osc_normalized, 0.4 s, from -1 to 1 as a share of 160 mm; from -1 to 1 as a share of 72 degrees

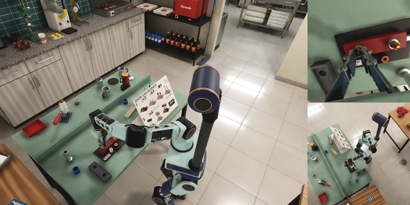R 547 120 74, 1 0 -100, -29 -96 0, 16. Base. Camera -18 810 1199, 21 -72 -66, -96 -30 1

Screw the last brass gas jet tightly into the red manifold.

[0.001, -0.004, 0.000, -0.004, -0.001, -0.005, 0.58, 0.000, 0.000, 0.000]
